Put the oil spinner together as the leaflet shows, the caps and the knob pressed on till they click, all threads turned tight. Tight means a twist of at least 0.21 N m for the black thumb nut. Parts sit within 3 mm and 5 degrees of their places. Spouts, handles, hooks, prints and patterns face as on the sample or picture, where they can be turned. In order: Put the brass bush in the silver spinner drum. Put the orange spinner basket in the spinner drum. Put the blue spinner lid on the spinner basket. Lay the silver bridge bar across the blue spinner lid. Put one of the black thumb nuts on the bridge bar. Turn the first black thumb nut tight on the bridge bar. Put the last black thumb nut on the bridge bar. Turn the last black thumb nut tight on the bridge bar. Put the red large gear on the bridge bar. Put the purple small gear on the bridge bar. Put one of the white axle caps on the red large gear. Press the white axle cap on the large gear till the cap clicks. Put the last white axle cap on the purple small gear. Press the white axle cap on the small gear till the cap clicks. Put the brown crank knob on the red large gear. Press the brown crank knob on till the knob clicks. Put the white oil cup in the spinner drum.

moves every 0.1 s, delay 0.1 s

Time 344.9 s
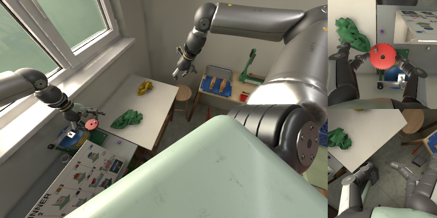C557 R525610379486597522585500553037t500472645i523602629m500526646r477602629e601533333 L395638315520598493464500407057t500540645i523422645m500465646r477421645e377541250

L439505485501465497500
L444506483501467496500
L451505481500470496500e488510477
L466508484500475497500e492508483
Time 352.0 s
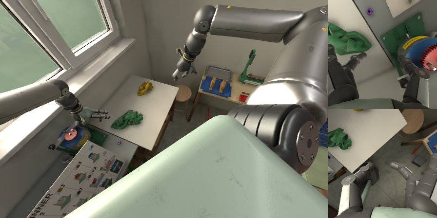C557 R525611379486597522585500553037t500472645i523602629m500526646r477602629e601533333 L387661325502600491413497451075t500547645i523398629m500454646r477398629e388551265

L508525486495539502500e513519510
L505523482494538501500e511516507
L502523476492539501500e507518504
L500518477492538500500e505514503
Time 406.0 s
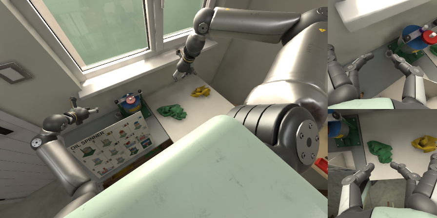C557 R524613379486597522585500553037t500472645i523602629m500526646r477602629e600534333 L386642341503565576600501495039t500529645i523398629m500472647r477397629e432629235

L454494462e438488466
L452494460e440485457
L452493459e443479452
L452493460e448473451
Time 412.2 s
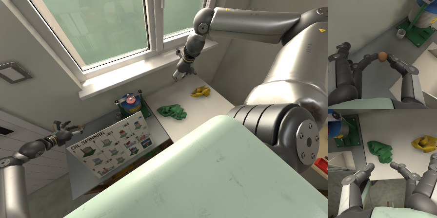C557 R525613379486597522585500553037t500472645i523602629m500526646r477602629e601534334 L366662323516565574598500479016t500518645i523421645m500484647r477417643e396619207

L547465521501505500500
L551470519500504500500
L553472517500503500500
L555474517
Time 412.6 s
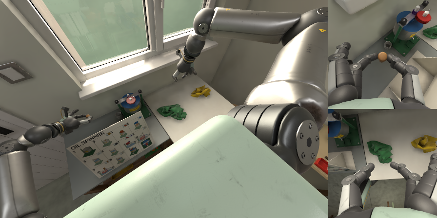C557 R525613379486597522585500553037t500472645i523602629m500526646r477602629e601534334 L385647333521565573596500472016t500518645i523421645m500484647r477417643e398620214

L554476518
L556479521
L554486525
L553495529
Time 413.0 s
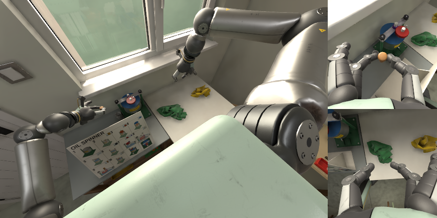C557 R525613379486597522585500553037t500472645i523602629m500526646r477602629e601534334 L409636341521565573596501471016t500518645i523421645m500484647r477417643e405622223

L551503533
L547510534
L540514532
L532514528
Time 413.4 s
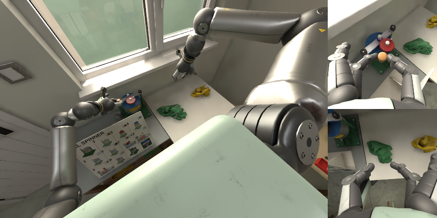C557 R524613379486597522585500553037t500472645i523602629m500526646r477602629e600534333 L431637355522565573596500471016t500518645i523421645m500484647r477417643e416624234

L523511521
L513507512
L505503504
hold
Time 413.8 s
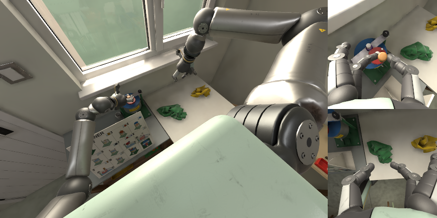C557 R524613379486597522585500553037t500472645i523602629m500526646r477602629e600534333 L442642365522565573596500471016t500518645i523422645m500484647r477417643e421624239

hold
hold
hold
L502500509
L505500519
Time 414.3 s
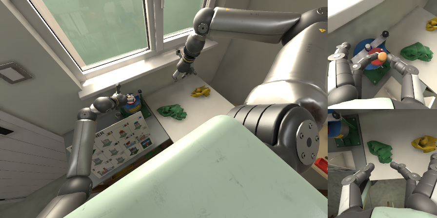C557 R524613379486597522585500553037t500472645i523602629m500526646r477602629e600534333 L442642366522565573596500471016t500518645i523422645m500484647r477417643e422624240

L505500518
L503500511
L501499504
hold
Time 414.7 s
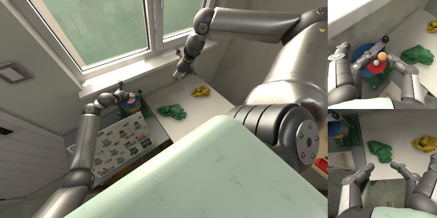C557 R524613379486597522585500553037t500472645i523602629m500526646r477602629e600534333 L444643373522565573596500471016t500518645i523422645m500484647r477417643e423621245

hold
L499499498
hold
hold
hold
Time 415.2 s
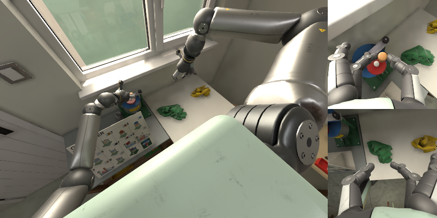C557 R524613379486597522585500553037t500472645i523602629m500526646r477602629e600534333 L444643373522564573596500471016t500518645i523422645m500484647r477417643e423621246

L499499499
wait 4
L501498500
L501498501
L501499501
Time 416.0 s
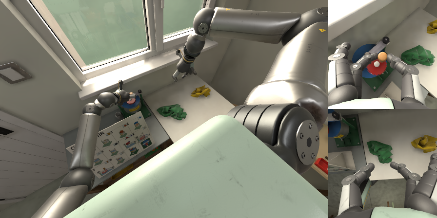C557 R524613379486597522585500553037t500472645i523602629m500526646r477602629e600534333 L444643374522564573596500471016t500518645i523422645m500484647r477417643e423620246

L500501500
L500503499
L500504499
L500505499
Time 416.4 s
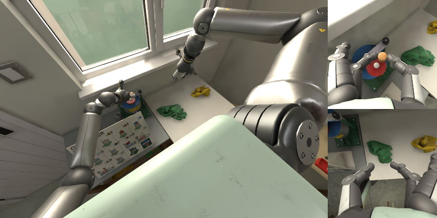C557 R524613379486597522585500553037t500472645i523602629m500526646r477602629e600534333 L444644375522564573596501471016t500518645i523422645m500484647r477417643e423620246

L500505498
L500505498
L499504498
L499504498
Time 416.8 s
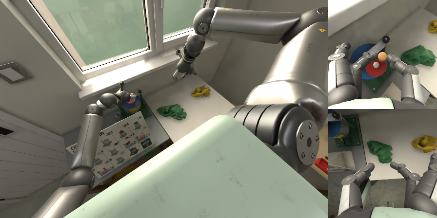C557 R524613379486597522585500553037t500472645i523602629m500526646r477602629e600534333 L444646375522564573596500471016t500518645i523422645m500484647r477417643e423621246

L499506498
L500508498
L500499499
hold
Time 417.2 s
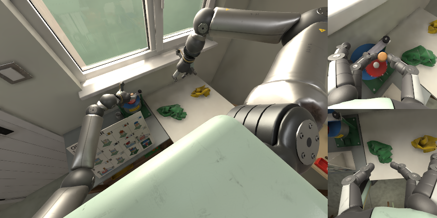C557 R524613379486596522585500553037t500472645i523602629m500526646r477602629e600534334 L444647375522564574596501471016t500518644i523422645m500484647r477417643e423621246

hold
hold
hold
hold
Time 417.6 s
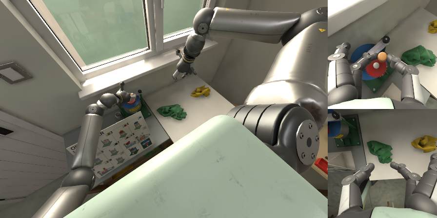C557 R524613379486597522585500553037t500472645i523602629m500526646r477602629e600534333 L444646375522564573596500471016t500518644i523422645m500484647r477417643e424621246

L499500498
L500501499
L500502500
L499502499
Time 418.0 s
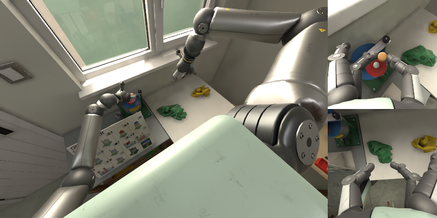C557 R524613379486597522585500553037t500472645i523602629m500526646r477602629e600534334 L444646375522564573596500471016t500518644i523422645m500484647r477417643e424621246

L498502498
L498503497
hold
L499503497
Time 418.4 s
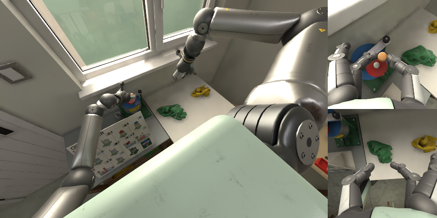C557 R524613379486597522585500553037t500472645i523602629m500526646r477602629e600534334 L444647375522564574596500471016t500518644i523422645m500484647r477417643e423621246

L500503497
L501503497
L502503498
L501499500
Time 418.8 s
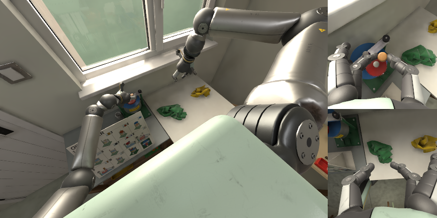C557 R524613379486597522585500553037t500472645i523602629m500526646r477602629e600534334 L444647374522564573596500471016t500518644i523422645m500484647r477417643e424621245

L500498500
hold
L499498499
hold
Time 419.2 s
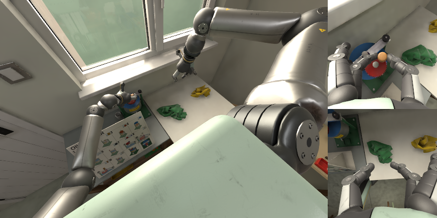C557 R524613379486597522585500553037t500472645i523602629m500526646r477602629e600534333 L445648375522565573596500471016t500518644i523422645m500484647r477417643e424621245

hold
L499499498
hold
hold
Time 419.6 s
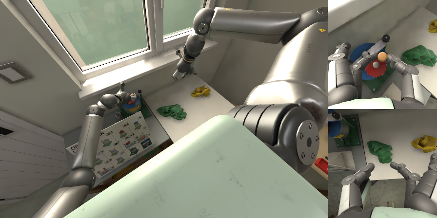C557 R524613379486597522585500553037t500472645i523602629m500526646r477602629e600534333 L444648375522564573596500471016t500518644i523422645m500484647r477417643e424621245

hold
L500501499
L500502499
L499503498
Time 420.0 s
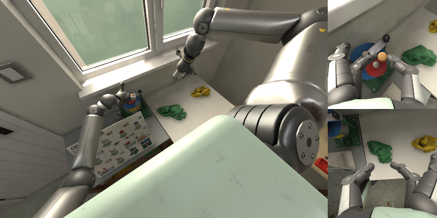C557 R524613379486597522585500553037t500472645i523602629m500526646r477602629e600534333 L444648375522564573596500471016t500518644i523422645m500484647r477417643e424621245

L499504498
L499504498
L499503498
L499503498
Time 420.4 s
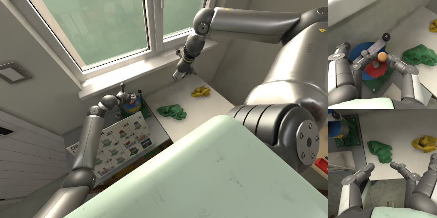C557 R524613379486597522585500553037t500472645i523602629m500526646r477602629e600534333 L444650375522564573596500471016t500518644i523422645m500484647r477417643e424622245

L499504499
hold
L499499499500500500500
L499499498
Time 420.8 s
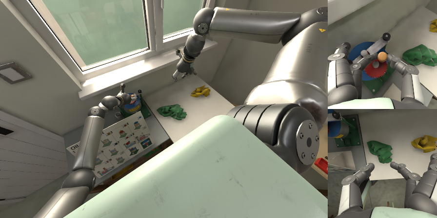C557 R524613379486597522585500553037t500472645i523602629m500526646r477602629e600534334 L444650375522564574596500471016t500518644i523422645m500484647r477417643e424622245

hold
hold
hold
hold
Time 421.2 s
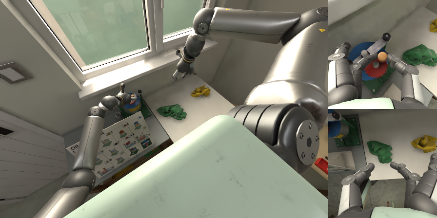C557 R524613379486597522585500553037t500472645i523602629m500526646r477602629e600534333 L444650375522564574596500471016t500518644i523422645m500484647r477417643e424622245

Lt500489496i500501500m500519492r500495497
L499500498499500500500t500495499m500509497r500498499
Lt500501500i500499500m500500501r500501500
Li500499500m500499500r500501501
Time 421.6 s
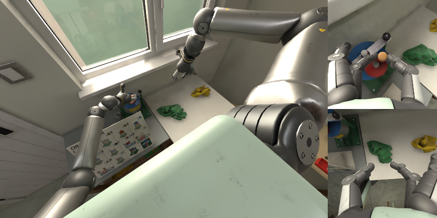C557 R524613379486597522585500553037t500472645i523602629m500526646r477602629e600534333 L444650375522565573596500471017t500519645i523423645m500484647r477415643e424622245

hold
Lt500500499m500499499r500502502
Lt500501499i500496498m500497499r500497498
L500498499t500506500i500492496m500493500r500494496
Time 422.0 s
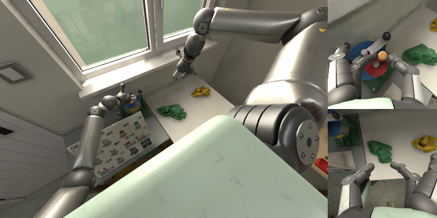C557 R524613379486597522585500553037t500472645i523602629m500526646r477602629e600534333 L444651374522565573596500471021t500521645i523421645m500481647r477417644e424622245

Lt500507500i500486492m500494500r500493495
Li500486492m500496500r500488492
Lt500502500i500488491r500483487
Li500490492r500485489
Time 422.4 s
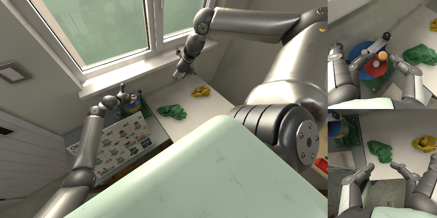C557 R524613379486597522585500553037t500472645i523602629m500526646r477602629e600534333 L444651375522565573596500471033t500527645i523407637m500476647r477411640e424621245

Lt500499500i500492494r500491493
Lr500494494
L500498498i500497498
L500495498
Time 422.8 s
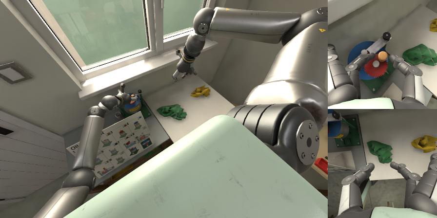C557 R524613379486597522585500553037t500472645i523602629m500526646r477602629e600534333 L444650375522565573596500471032t500526645i523398630m500476647r477400631e424621245

L499491499r500496496
L499488499501499501500r500496496
L498488499501496503500i500499499
L494491498501493506500
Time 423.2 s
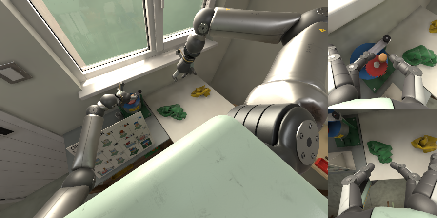C557 R524613379486597522585500553037t500472645i523602629m500526646r477602629e600534333 L444647375520565574596501472032t500526645i523399630m500476647r477401633e424621245

L490492498502490509500
L489495498502489510500r500496496
L490497498501489508500
L493501498501492506500
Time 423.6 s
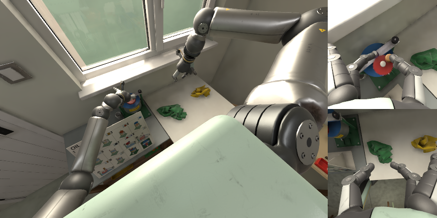C557 R524613379486597522585500553037t500472645i523602629m500526646r477602629e600534334 L439644375499564576598515489032t500526645i523399630m500476647r477402633e421622243

L498505499
L499508498r500496496
L498510498
L498511498t500500501
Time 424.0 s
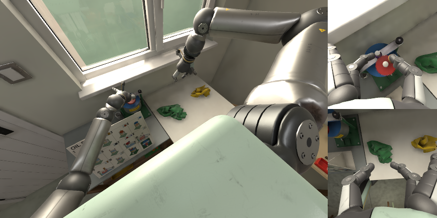C557 R524613379486596522585500553037t500472645i523602629m500526646r477602629e600534334 L439645375496563578598517492032t500525644i523399630m500476647r477402633e420622243

hold
Lr500496496
hold
hold
L498505498t500501501
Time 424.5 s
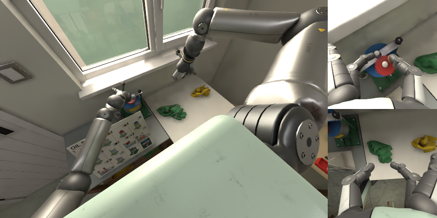C557 R524613380486597522585500553037t500472645i523602629m500526646r477602629e600534334 L439645375496563578598516492031t500525645i523399630m500476647r477402633e420622243

L499500498r500496496
L499492498
L499484499e498496505
L501475499e500495507
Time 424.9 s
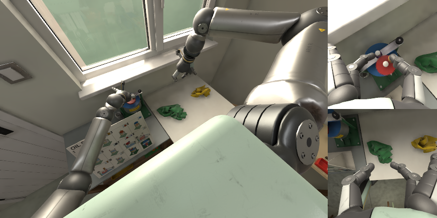C557 R524613379486597522585500553037t500472645i523602629m500526646r477602629e600534333 L439643375495564577598517492032t500526645i523399630m500476647r477403634e421622243

L501471498501500499500r500496496e503496507
L501474498
L500479499
L499487499
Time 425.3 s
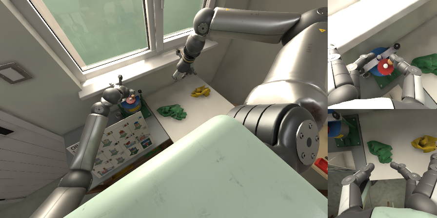C557 R524613379486597522585500553037t500472645i523602629m500526646r477602629e600534334 L439632375496563577598516492033t500526645i523399630m500476647r477403634e422621246

L499494499r500496497
hold
hold
Lr500496496 B500502502
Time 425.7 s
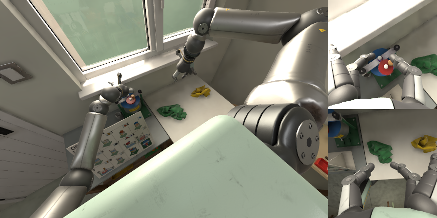C557 R524613379486597522585500553037t500472645i523602629m500526646r477602629e600534333 L439631375496563577598516492033t500526645i523399630m500476647r477401633e422620246

B499511512
Lr500496497 B498525529
Lr500498498 B497539546
Lr500496496 B495551559
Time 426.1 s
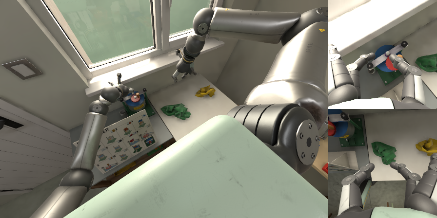C557 R523614378485596522585501553037t500472645i523602629m500526646r477602629e601534331 L437630374495563577598517492033t500526645i523399630m500476647r477400631e421620247

Lr500498498 B494556564
L499498497 B494555563
B496547554
B497536543
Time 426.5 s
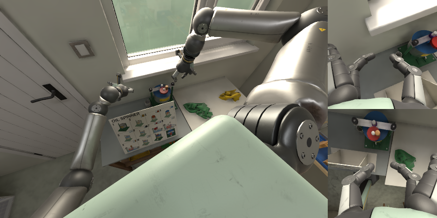C557 R525613379487597522584499554037t500472645i523602629m500526646r477602629e608533334 L440631375496563578598516492033t500526645i523399630m500476647r477397629e428621250

B498521526
B500508512
B507509514
B516520530
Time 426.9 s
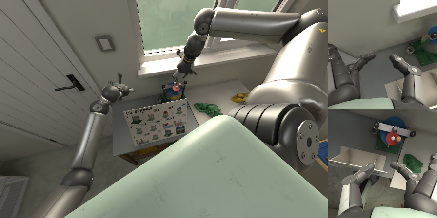C557 R525613380486597522585500553037t500472645i523602629m500526646r477602629e602534334 L440630375496563578598516492033t500526645i523399630m500476647r477397629e424620248

B525534548
B530543559
B532547564
B530545562
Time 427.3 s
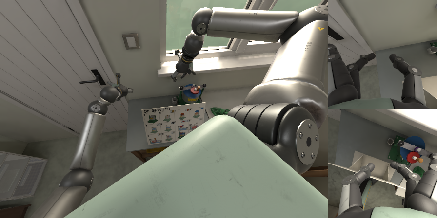C557 R522613379486597522584500554037t500472645i523602629m500526646r477602629e604533331 L437631374496563577598516492033t500526645i523399630m500476647r477397629e425620247

B526538552
B519528538
B510515522
hold
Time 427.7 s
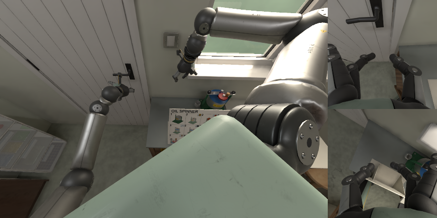C557 R526613379487597522585500553037t500472645i523602629m500526646r477602629e603534333 L441630374496563578598516492033t500526645i523399630m500476647r477397629e425621246

hold
hold
L499500500500500500500
hold
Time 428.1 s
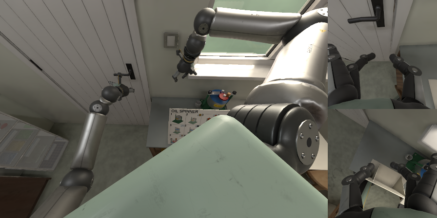C557 R524613379486596522585501553037t500472645i523602629m500526646r477602629e599534333 L439630375496563577598517492033t500526645i523399630m500476647r477397629e421620246

hold
hold
hold
hold
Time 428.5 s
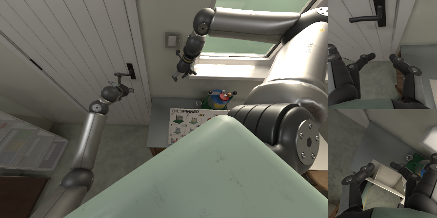C557 R525613379486597522585500553037t500472645i523602629m500526646r477602629e601534334 L439631375496563577598516492033t500526645i523399630m500476647r477397629e423620246

hold
R506508501t500496500m500504500
R514519503t500493500m500507500
R523530506t500490500m500510500
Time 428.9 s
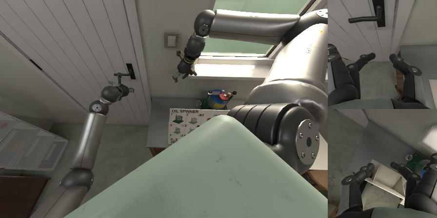C557 R527617380486597522585500553043t500469645i523602629m500529646r477602629e602536333 L439630375496563577598516492033t500526645i523399630m500476647r477397629e423620246

R528536507500501500500t500489500m500511500
R526532506500507498500
R521527505500514496500
R518525505501522494500e488507511
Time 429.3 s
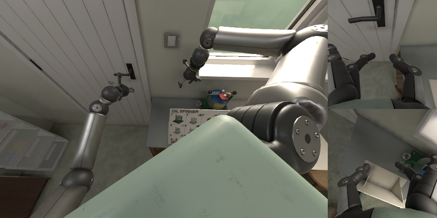C557 R537630383489597522588499547061t500460645i523602629m500539647r477602629e605542330 L439630375496563577598517492033t500526645i523399630m500476647r477397629e422620246

R518527505501529492500e480507517
R522531506503534491500e475505520
R523532507506535490500e471504521
R524533506508535490500e466504522
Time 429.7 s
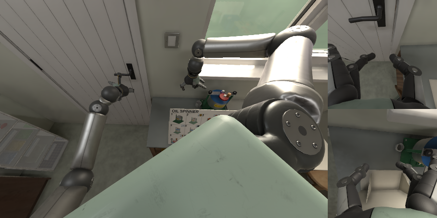C557 R547644387512596524599487504064t500459645i523602629m500540646r477602629e599544336 L439631375496563577598516492033t500526645i523399630m500476647r477397629e423621246

R524533506510535491500 L500499498
R524533507512535491500
R524534506514534491500
R524534507516533491500
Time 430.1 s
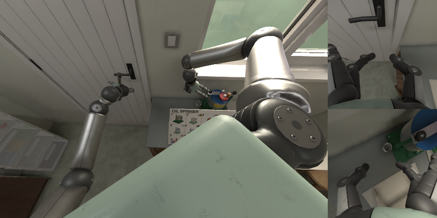C557 R560661391541588525581478446064t500459645i523602629m500540646r477602629e580551347 L439630375496563577598516492033t500526645i523399630m500476647r477397629e422620246

R524534507518532491500
R523533506520530491500
R521531505520527491500
R518527504518522492500
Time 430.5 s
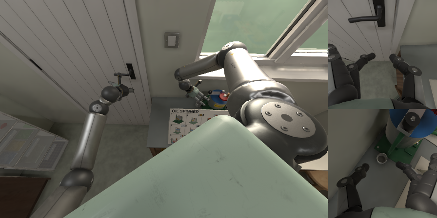C557 R569674394561576524550487415064t500459645i523602629m500540646r477602629e568561350 L439630375496563577598516492033t500526645i523399630m500476647r477397629e422620246

R515524503514516494500
R516529504509509497500
R517535505
R514533503
